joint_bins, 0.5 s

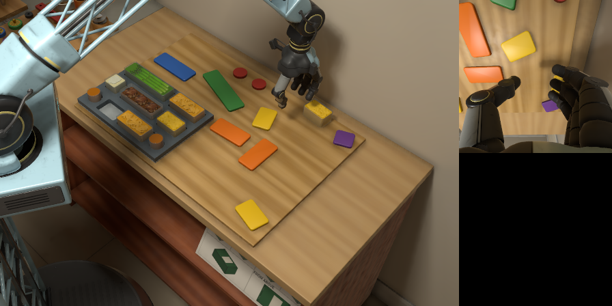R joints -21 59 -5 78 6 44 -12, 818 242 123, -1 -1 -100, 90 44 -1, 59, tips 0 -42 176, 30 40 178, 0 40 178, -30 40 178. Torso joints 642. Base. Camera 280 -861 1243, 20 63 -75, 96 -28 2

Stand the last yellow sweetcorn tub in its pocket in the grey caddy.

139 160 129 66 127 158 126 99 128 128 128 128 128 128 128 128 128 128 128 128 128 128 128 128
